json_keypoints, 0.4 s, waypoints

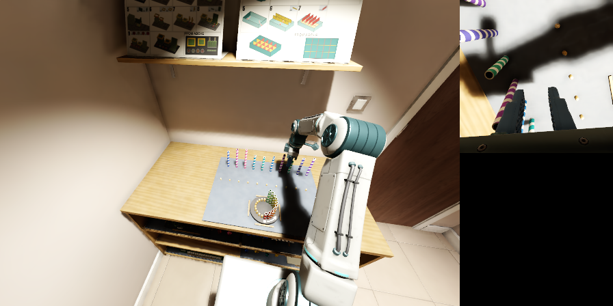R 655 -33 953, 0 0 -100, -98 20 0, 28. Base. Camera 6 167 1550, 73 15 -66, 20 -98 0
{"arm": {"points": [654.7, -32.9, 1073.0, 678.3, -38.2, 953.0, 631.3, -28.6, 953.0]}, "base": [0.0, 0.0, 0.000]}

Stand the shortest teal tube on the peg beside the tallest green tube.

{"arm": {"points": [711.6, -63.6, 1055.7, 736.3, -67.4, 936.0, 688.7, -61.6, 935.5]}, "base": [-0.2, 0.0, 0.000]}
